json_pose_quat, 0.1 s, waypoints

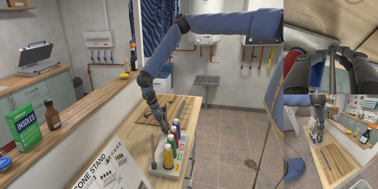R 640 -216 913, -33 -12 -94, 31 -95 1, 14, tips 0 -17 176, 15 20 177, -15 19 178. Base. Camera 376 784 1600, 35 -85 -39, -94 -35 -7
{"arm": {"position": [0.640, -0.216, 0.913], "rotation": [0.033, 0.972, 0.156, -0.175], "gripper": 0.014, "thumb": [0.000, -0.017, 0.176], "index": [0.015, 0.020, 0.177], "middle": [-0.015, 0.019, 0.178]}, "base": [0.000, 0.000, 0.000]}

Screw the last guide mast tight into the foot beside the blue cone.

{"arm": {"rotation": [0.021, 0.980, 0.093, -0.177], "gripper": 0.000, "thumb": [0.000, 0.002, 0.168], "index": [0.015, 0.006, 0.172], "middle": [-0.015, 0.002, 0.171]}, "base": [0.000, 0.000, -0.001]}
